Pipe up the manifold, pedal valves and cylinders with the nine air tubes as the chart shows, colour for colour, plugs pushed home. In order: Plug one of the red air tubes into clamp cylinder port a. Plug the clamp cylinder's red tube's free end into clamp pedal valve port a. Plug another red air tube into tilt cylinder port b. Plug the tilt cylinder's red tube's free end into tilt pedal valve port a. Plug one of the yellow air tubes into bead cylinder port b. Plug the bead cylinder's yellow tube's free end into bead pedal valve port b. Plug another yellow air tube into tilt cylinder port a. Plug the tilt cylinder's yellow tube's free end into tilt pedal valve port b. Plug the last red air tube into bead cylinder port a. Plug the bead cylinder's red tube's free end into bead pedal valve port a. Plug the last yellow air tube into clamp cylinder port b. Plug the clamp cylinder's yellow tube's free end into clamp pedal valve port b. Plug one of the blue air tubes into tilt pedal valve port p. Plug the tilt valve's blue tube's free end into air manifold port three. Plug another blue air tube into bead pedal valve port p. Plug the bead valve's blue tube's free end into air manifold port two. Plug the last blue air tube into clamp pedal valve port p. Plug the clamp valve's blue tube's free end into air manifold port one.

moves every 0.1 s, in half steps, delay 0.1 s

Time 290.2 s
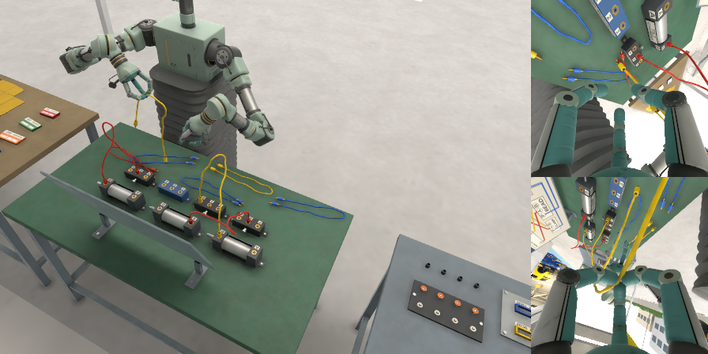C546 R394714559560571463553500585007t500489632i509507632m490506632e307707612 L432752543439579507451469418040t500528647i524486647m475486646e512755564

hold
hold
hold
hold
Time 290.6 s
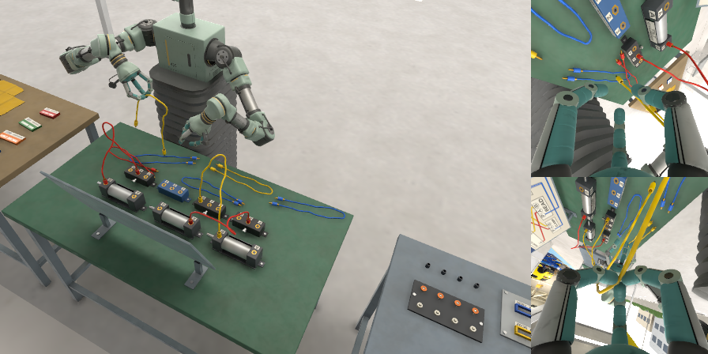C546 R394714559560571463553500585007t500489632i509507632m490506632e307707612 L432752543439579507451469418040t500528647i524486647m475486646e512755564

hold
hold
hold
hold
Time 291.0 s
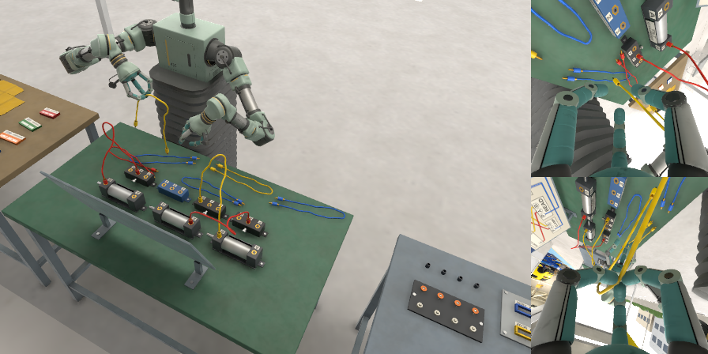C546 R394714559560571463553500585007t500489632i509507632m490506632e307707612 L432752543439579507451469418040t500528647i524486647m475486646e512755564

hold
hold
hold
hold
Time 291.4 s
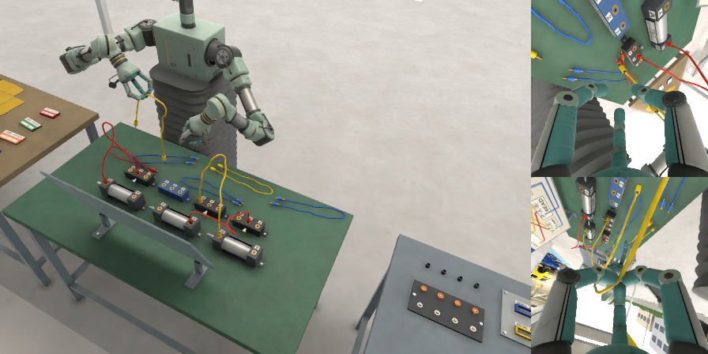C546 R394714559560571463553500585007t500489632i509507632m490506632e307707612 L432752543439579507451469418040t500528647i524486647m475486646e512755564

hold
hold
hold
hold
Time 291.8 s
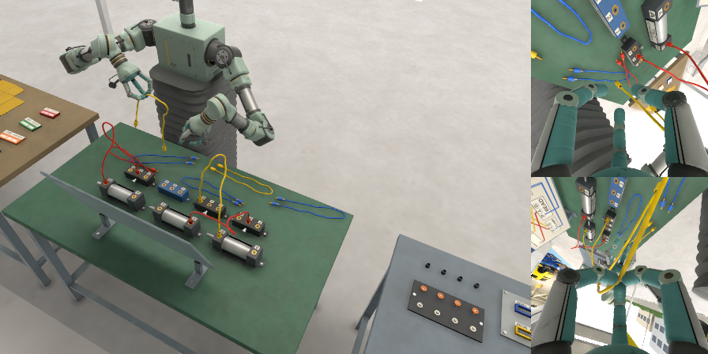C546 R394714559560571463553500585007t500489632i509507632m490506632e307707612 L432752543439579507451469418040t500528647i524486647m475486646e512755564

hold
hold
hold
hold
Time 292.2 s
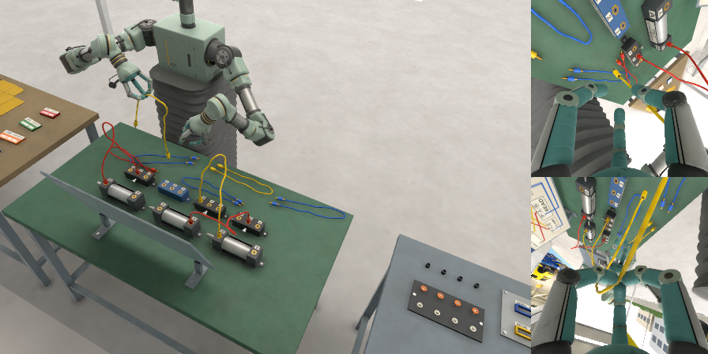C546 R394714559560571463553500585007t500489632i509507632m490506632e307707612 L432752543439579507451469418040t500528647i524486647m475486646e512755564

hold
hold
hold
hold
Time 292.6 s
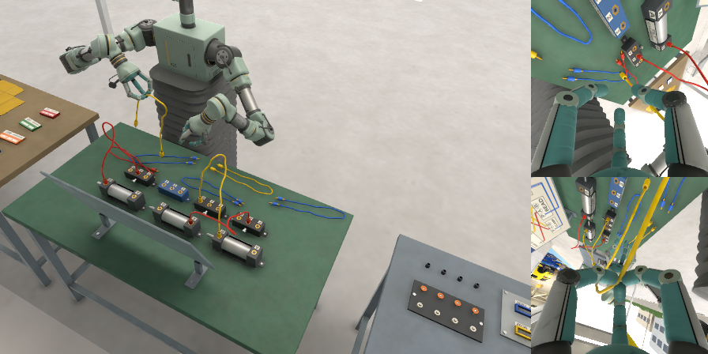C546 R394714559560571463553500585007t500489632i509507632m490506632e307707612 L432752543439579507451469418040t500528647i524486647m475486646e512755564

hold
hold
hold
hold
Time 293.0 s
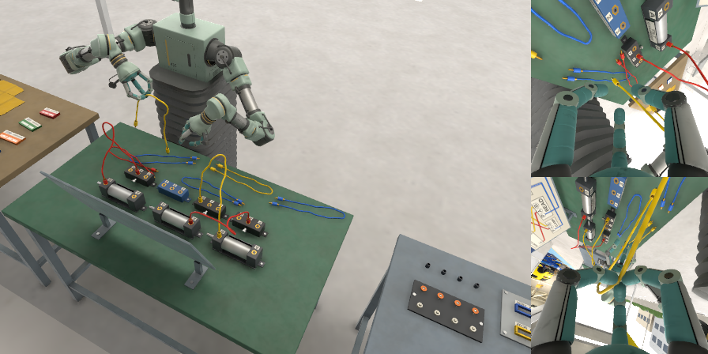C546 R394714559560571463553500585007t500489632i509507632m490506632e307707612 L432752543439579507451469418040t500528647i524486647m475486646e512755564

hold
hold
hold
hold
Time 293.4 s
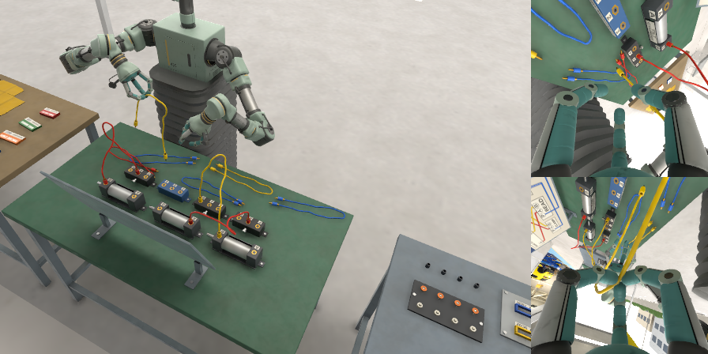C546 R394714559560571463553500585007t500489632i509507632m490506632e307707612 L432752543439579507451469418040t500528647i524486647m475486646e512755564

hold
hold
hold
hold
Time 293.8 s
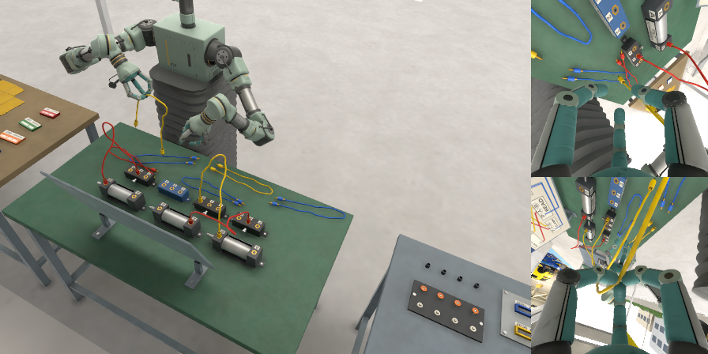C546 R394714559560571463553500585007t500489632i509507632m490506632e307707612 L432752543439579507451469418040t500528647i524486647m475486646e512755564

hold
hold
hold
hold
